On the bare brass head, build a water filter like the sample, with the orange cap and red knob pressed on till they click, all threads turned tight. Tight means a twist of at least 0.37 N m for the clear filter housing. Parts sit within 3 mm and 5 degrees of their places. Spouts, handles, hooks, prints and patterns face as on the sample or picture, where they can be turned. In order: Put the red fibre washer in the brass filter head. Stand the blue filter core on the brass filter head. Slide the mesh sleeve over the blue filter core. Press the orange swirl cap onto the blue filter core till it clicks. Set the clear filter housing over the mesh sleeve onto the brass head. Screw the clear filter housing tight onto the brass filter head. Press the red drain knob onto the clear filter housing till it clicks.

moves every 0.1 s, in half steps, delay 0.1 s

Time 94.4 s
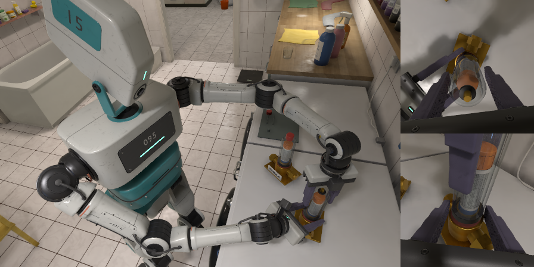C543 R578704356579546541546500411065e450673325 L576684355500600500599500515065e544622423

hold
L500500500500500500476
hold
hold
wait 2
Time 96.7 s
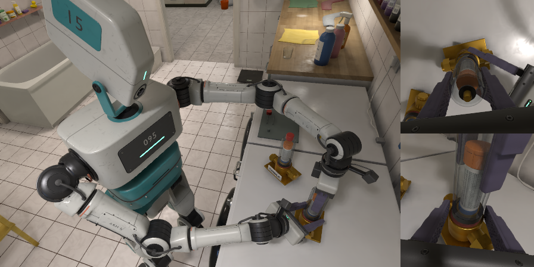C543 R578704356579546541546500411065e450673325 L576684354500600500433500426052e544622423

L499502504501576498500
L501502503500550500500
L501502503500536500500
L499502504501534498500
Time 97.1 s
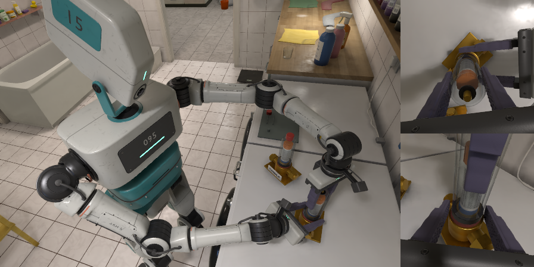C543 R578704356579546541546500411065e450673325 L576684354500600500408500462052e544622422

L499502504501534498500
L499502504500538500500
L499502504500562500500
L499502504501590498500
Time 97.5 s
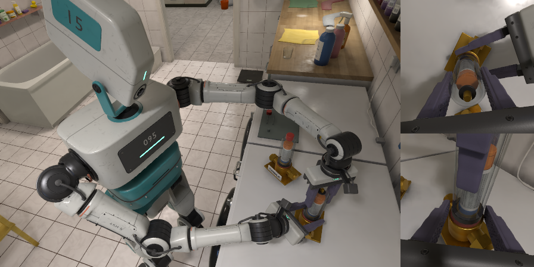C543 R578704356579546541546500411065e450673326 L576684354500600500400500495052e544622422

L501502503500602500500
L502502504500604500500
L502502504500604500500
L502502504500604500500
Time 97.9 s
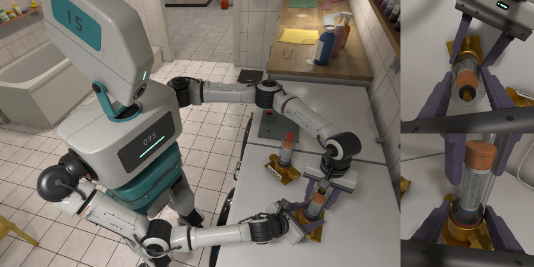C543 R578704356579546541546500411065e450673326 L576684354500600500425500567052e544622422

L502502504500604500500
L502502504500604500500
L502502504500604500500
L503502502500604500500
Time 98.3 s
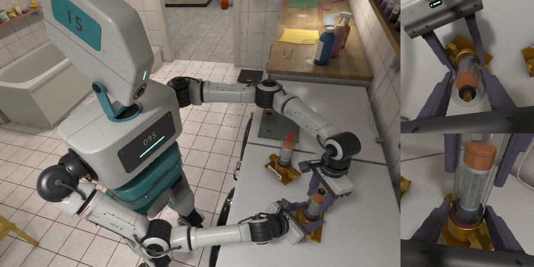C543 R578704356579546541546500411065e450673326 L576684355500600500494500600052e544622422

L503502502500604500500
L502502501500604500500
L502502501500604500500
L502502501500598500512
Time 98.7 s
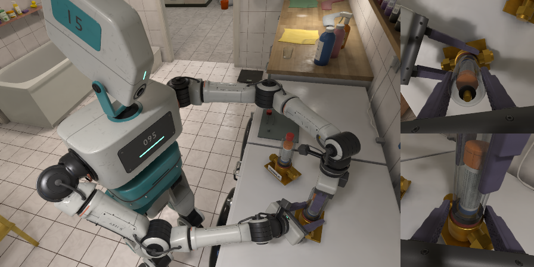C543 R578704356579546541546500411065e450673326 L576684355500600500566500575052e544622423

L502502501500560500500
L502500501500522500500
hold
hold
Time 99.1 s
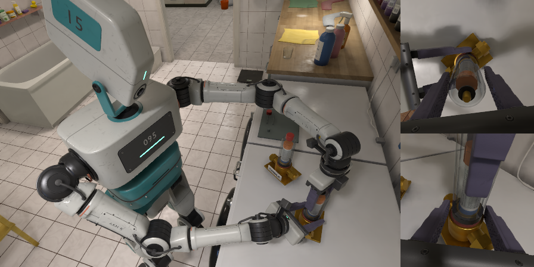C543 R578704356579546541546500411065e450673325 L576685355500600500584500554064e544622423

hold
L500500500500456500500e499492497
L500500500500412500500
L500500500500396500500
L501500498500396500500
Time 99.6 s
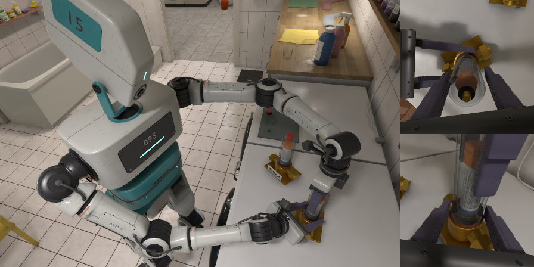C543 R578704356579546541546500411065e450673325 L576684355500600500555500584064e544621423

L500502500500396500500
L500502500500396500500
L500500500498396499500
L500500500498396499500
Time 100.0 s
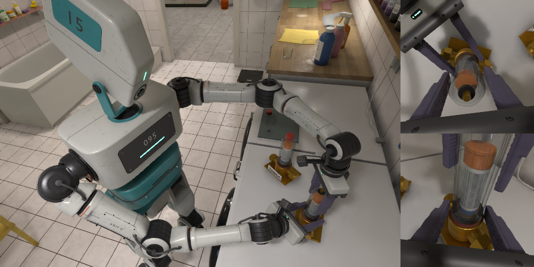C543 R578704356579546541546500411065e450673325 L576685355500600501480500598064e544621423

L500500500500396500500
L500502500499396502500
L500502500500396500500
L502500501500396500500
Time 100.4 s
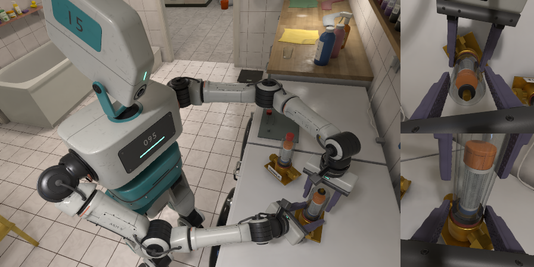C543 R578704356579546541546500411065e450673325 L576685355500600500417500555064e544621423

L500500500500396500500
L500500500500396500500
L500500500500396500500
L500500500498396499500
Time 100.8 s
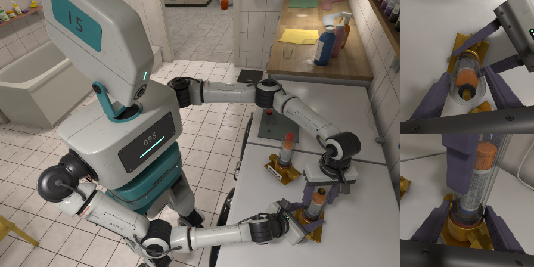C543 R578704356579546541546500411065e450673325 L576684355500600500402500480064e544622422

L500502500498396499500
L500502500500396500500
L500500500500396500500e499490497
L501500498500396500500
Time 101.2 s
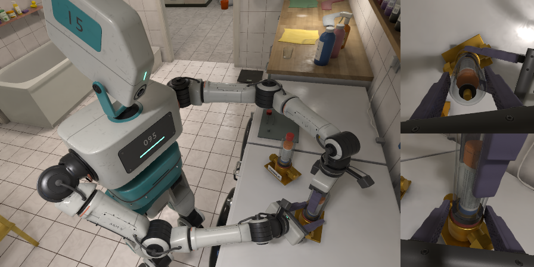C543 R578704356579546541546500411065e450673325 L576685355500600500444500417064e544621423

L502500501500396500500
L502500501500396500500
L500500500500396500500
L500500500500396500500
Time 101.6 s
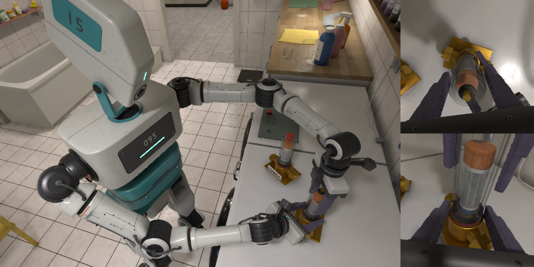C543 R578704356578547541547500412065e450673325 L576684355500600500519500402064e544621423

L500500500500396500500
L500500500500396500500
L502500501500396500500
L502500501500396500500
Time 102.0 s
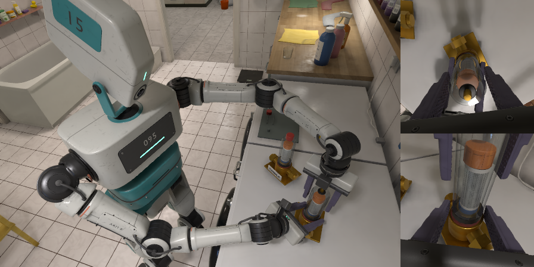C543 R578704356578547541547500412065e450673325 L576684355500600500583500444064e544621423

R503502499499502502500 L500502500500396500500
L500502500500404500500
L500500500500440500500
L500500500500478500500
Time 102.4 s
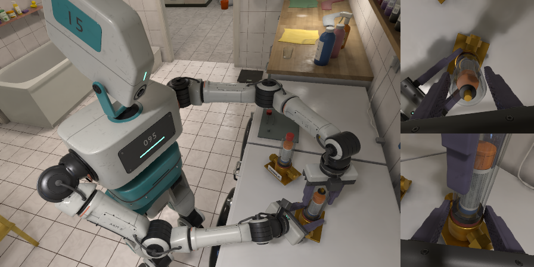C543 R578704356578547541547500412065e450673325 L576684355500600500599500513064e544622423

hold
L500502500500500500476
hold
hold
hold
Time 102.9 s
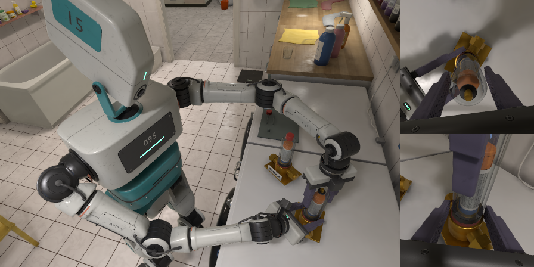C543 R578704356578547541546500411065e450673325 L576685355501600500599499517055e544622423

hold
hold
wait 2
L500500500500544500500
L500500500502588501500
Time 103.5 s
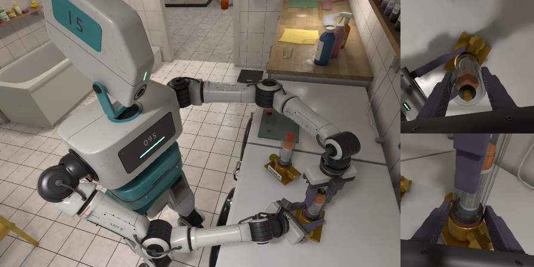C543 R578704356578547541546500411065e450673325 L576685355501600500600499505053e544622423

L500500500502604501500
L500502500502604501500
L500502500502604501500
L500500500502604501500
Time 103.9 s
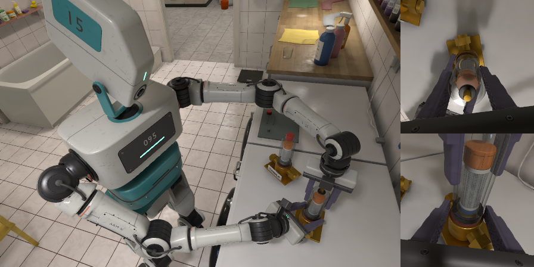C543 R578704356578547541546500411065e450673325 L576685355500600500574500433053e544622423

L500500500502604501500
L500500500502604501500
L500500500500604500500
L500502500501604498500
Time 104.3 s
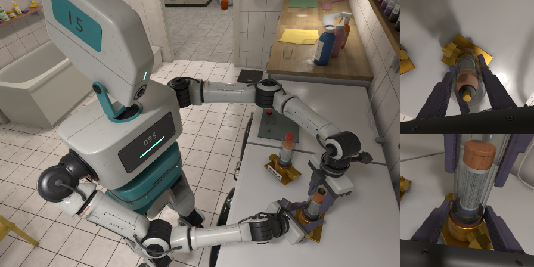C543 R578704356578547541546500411065e450673325 L576685355500600500505500400053e544622423

L500502500501606498500
L500502500501606498500
L500502500501604498500
L500500500501600498500
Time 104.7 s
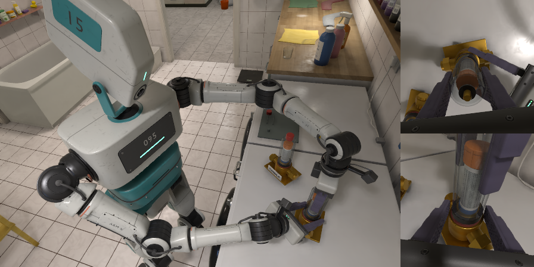C543 R578704356578547541546500411065e450673325 L576685355500600500433500426053e544622423

L500500500501576498500
L500500500501550498500
L500500500501536498500
L500500500501534498500
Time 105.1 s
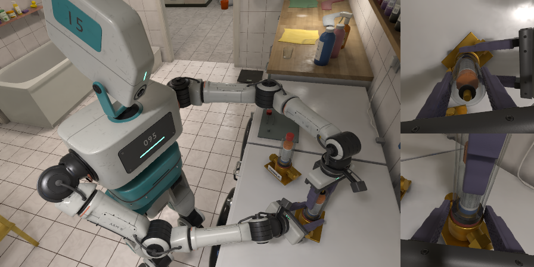C543 R578704356578547541546500411065e450673325 L576685355500600500408500462053e544622423

L500500500501534498500
L500500500501534498500
L500500500501534498500
L500500500501534498500
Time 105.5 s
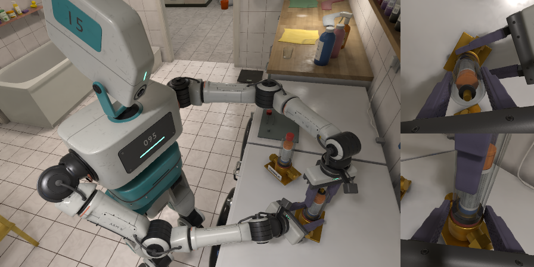C543 R578704356578547541546500411065e450673325 L576685355500600500401500487053e544622423

L500500500501534498500
L500500500500534500500
L500500500500534500500
L500500500500540500500
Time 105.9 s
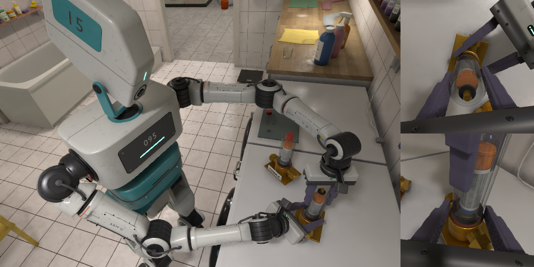C543 R578704356578547541546500411065e450673325 L576685355500600500401500513053e544622423

L500500500500564500500
L500502500500590500500
L500502500500602500500
L500502500500604500500
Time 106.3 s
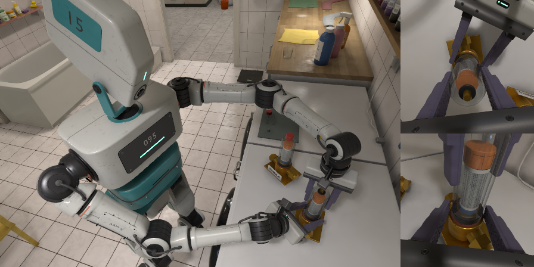C543 R578704356578547540546500411065e450673325 L576685355500600500426500567053e544622422

L500502500500604500500
L500502500500604500500
L500502500500604500500
L500502500500604500500
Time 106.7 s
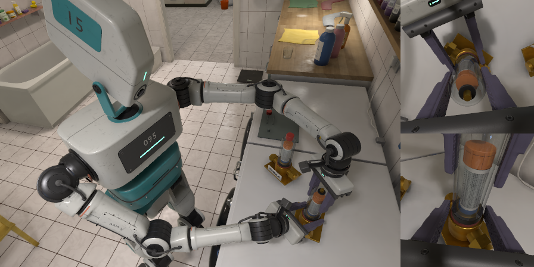C543 R578704356578547540546500411065e450673325 L576685355500600500494500600053e544622422

L500502500500604500500
L500502500500604500500
L500502500500604500500
L500502500500596500511
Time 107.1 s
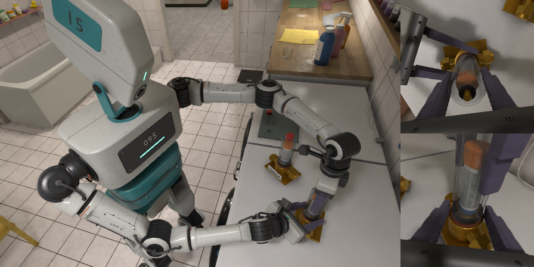C543 R578704356578547540546500411065e450673325 L576685355500600500566500575053e544622423

L500500500500560500500
L500500500500522500500
hold
hold
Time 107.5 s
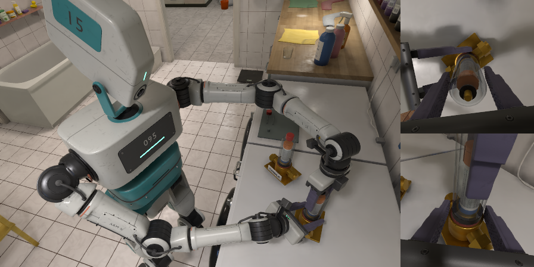C543 R578704356578547540546500411065e450673325 L576685355500600500584500554064e544622423

hold
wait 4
L502502501500456500500e500492500
L502502501500414500500
L501500498500398500500
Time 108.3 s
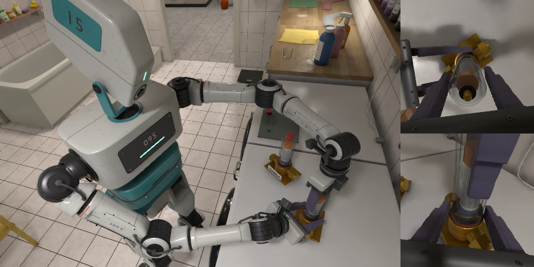C543 R578704356578547541546500411065e450673325 L576685355500600500570499571064e544621423

L501500498500396500500
L500500500500396500500
L500502500500396500500
L500502500498396499500
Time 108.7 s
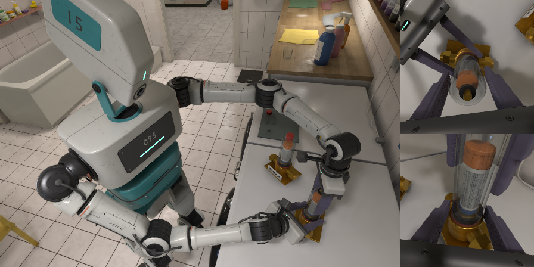C543 R578704356578547541546500411065e450673325 L576685355500600501500499600064e544621422

L500500500498396499500
L502500501500396500500
L503502499499396502500
L501502498499396502500
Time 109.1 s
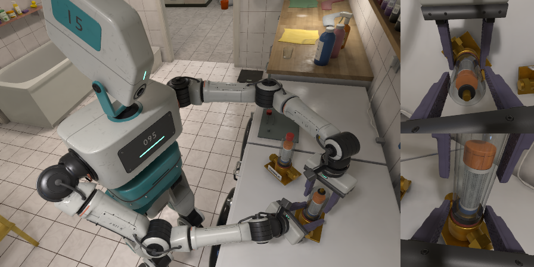C543 R578704356578547541546500411065e450673326 L576685355500600500429500571064e544622423

L500500500500396500500
L500500500500396500500
L500500500500396500500
L502502501500396500500
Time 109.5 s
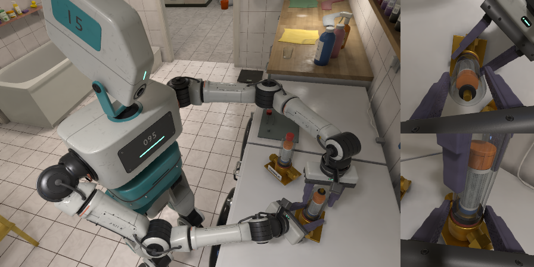C543 R578704356578547541546500411065e450673325 L576685355500600500400500500064e544622423

L500500500500396500500
L500500500500396500500
L500500500500396500500
Re502500501 L502502501500396500500e500494500
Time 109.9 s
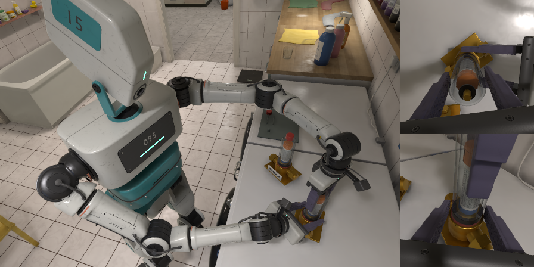C543 R578704356578547541546500411065e450673325 L576685355500600500429500429064e544622423

L503500499501396498500
L501500498501396498500
L500502500500396500500
L500502500500396500500
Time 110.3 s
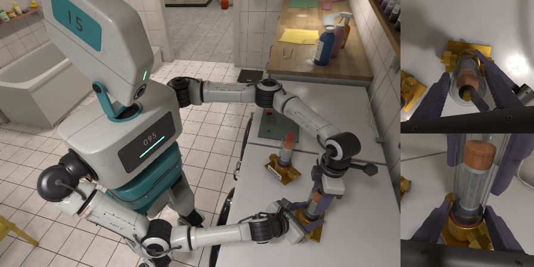C543 R578704356578547541546500411065e450673326 L576685355500600500500500400064e544621423

L500500500500396500500
L500500500500396500500
L502502501500396500500
L502502501500396500500
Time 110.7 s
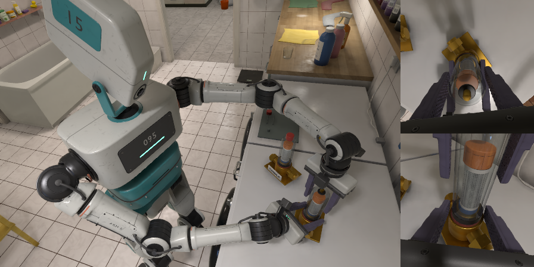C543 R578704356578547541546500411065e450673326 L576685355500600500570500429064e544622422

L500500500500396500500
L500500500500398500500
L500500500500404500500
L501500498500440500500
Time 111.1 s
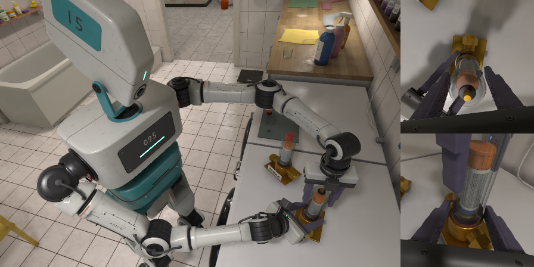C543 R578704356578547541546500411065e450673326 L576685355500600500600500498064e544622423

L501500498500478500500
hold
L500500500500500500476
hold
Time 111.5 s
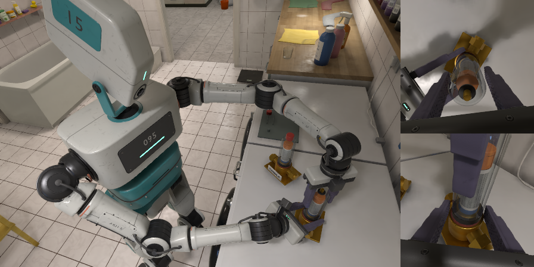C543 R578704356578547541546500411065e450673326 L576685355500600500599500516064e544622422

L502502501
hold
hold
hold
hold
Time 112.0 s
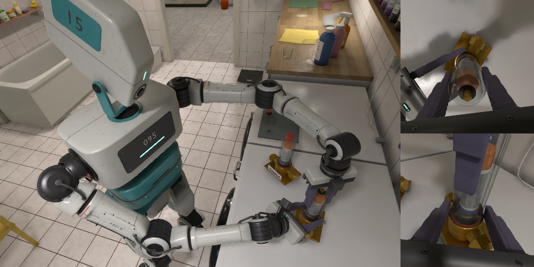C543 R578704356578547541546500411065e450673326 L576685355500600500599500516054e544622422

hold
L500502500500540500500
L500502500500578500500
L500502500500592500500
L500502500500592500500
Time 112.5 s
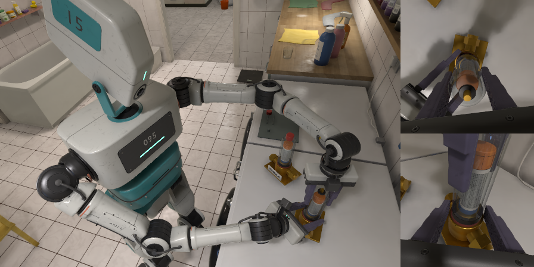C543 R578704356578547540546500411065e450673326 L576685355500600500596500471054e544622423

L500502500500592500500
L500502500500592500500
L500502500500592500500
L500502500500590500500
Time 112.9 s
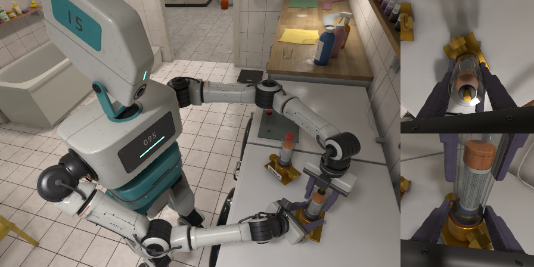C543 R578704356578547540546500411065e450673326 L576685355500600500555500417054e544622423

L500502500500574500500
L500502500500558500500
L500502500500552500500
L500502500500550500500
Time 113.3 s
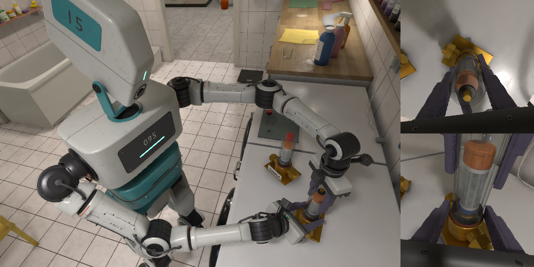C543 R578704356578547540546500411065e450673326 L576685355500600500509500400054e544622423

L500502500500548500500
L500502500500548500500
L500502500500550500500
L500502500500548500500
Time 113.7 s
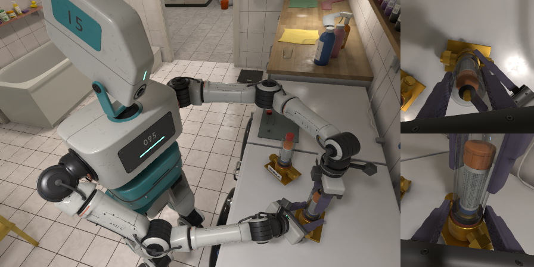C543 R578704356578547540546500411065e450673326 L576685355500600500473500404054e544622423

L500502500500536500500
L500502500500522500500
L500500500500516500500
L500500500500516500500
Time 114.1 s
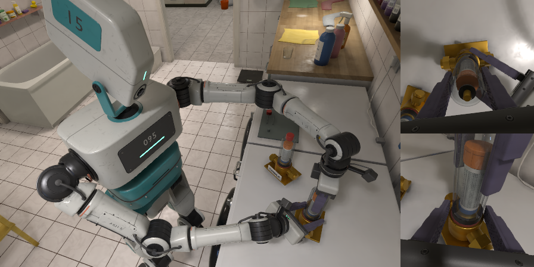C543 R578704356578547540546500411065e450673326 L576685355500600500453500411054e544622423

L500500500500516500500
L500500500500518500500
L500502500500530500500
L500502500500542500500
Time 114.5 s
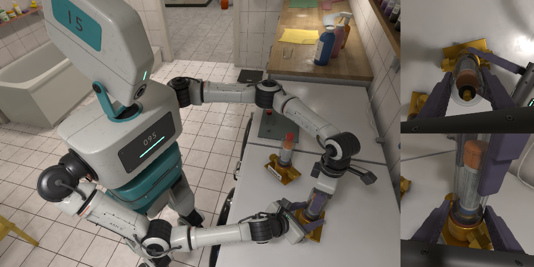C543 R578704356578547540546500411065e450673326 L576685355500600500440500420054e544622423

L500502500500536500500
R500500500 L500500500500496500500
L500500500500486500500
hold
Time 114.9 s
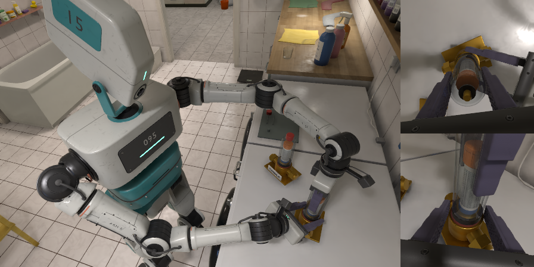C543 R578704356578547542547500412065e450673325 L576685355500600500433500425054e544622423

hold
hold
L503500499500504500500
L503500499500516500500
L503500499500524500500
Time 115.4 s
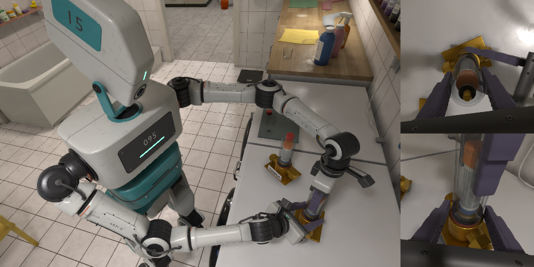C543 R578704356579547539545500411065e450673326 L576685355500600500431500427054e544622423

L500500500500530500500
R500500500500498500500 L500500500500494500500
hold
L501500498500488500500
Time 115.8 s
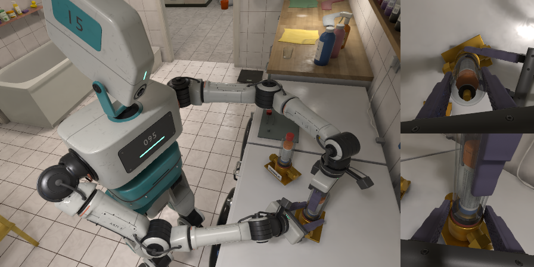C543 R578704356578547541546500411065e450673325 L576685355500600500429500430054e544622423

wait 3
R503498499500504500510 L503500499500494500517
R503498499500504500505
hold
hold
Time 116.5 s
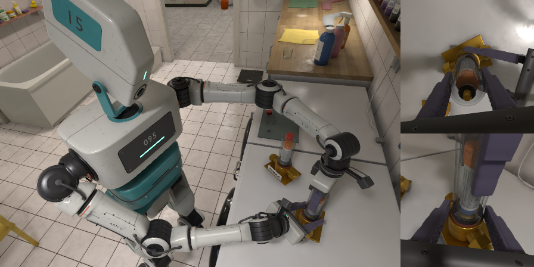C543 R578704356578547541546500411071e450673325 L576685355500600500429500429062e544622423

hold
hold
L500496500
R497496498 L500478500498496499500
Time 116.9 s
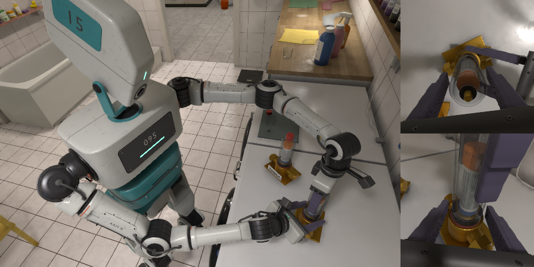C543 R578704356579547539545500411070e450673326 L577685355500600500431500428071e544622423

R492488497500502500515 L500456500498494499500
R481484489499502502500 L500432500498492496500
R470480484498500503500 L502414501498488496500
R461476479498498506500 L505404513496484495500
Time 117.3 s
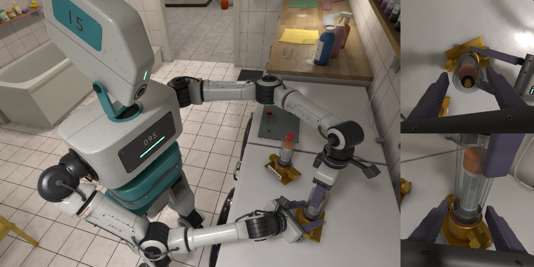C543 R574701354579549538544500410085e447676323 L577671355503600498435500424071e544616424

R455472477498500506500 L509406530497482493478
R454466476497500505500 L517430560497480493500
R451462476496500507500 L522460585497480493500
R446452473497500508500 L527488600496482495500
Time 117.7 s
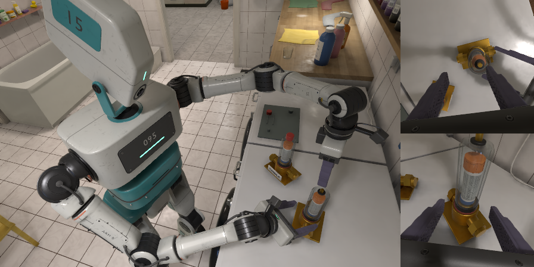C543 R564693349576553537544499410085e441678316 L580656367508600496447501415071e545610435

R441442470497498508500 L527508603496486495500
R442442468496498509500 L524522601498486496500
R449448472496500509500e492492473 L522528599499486497500
R462460481 L519530600499488497500
